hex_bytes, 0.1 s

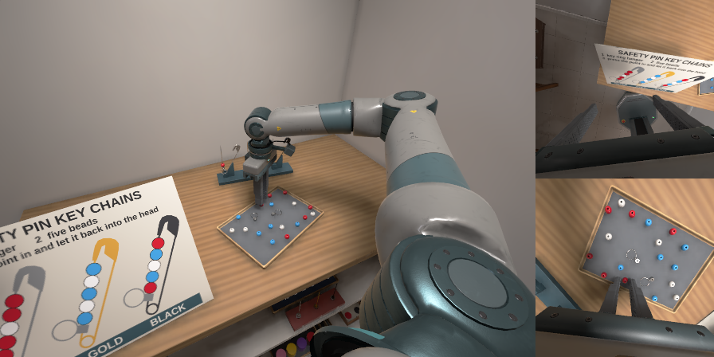R -20 542 612, 0 100 0, -43 0 -90, 21. L -404 230 151, 0 100 0, 67 0 74, 128. Base. Head -48 37. Camera 1402, 0 60 80, 100 0 0

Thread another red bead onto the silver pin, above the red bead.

802809860800800800D53800800800800800800000800800800800800
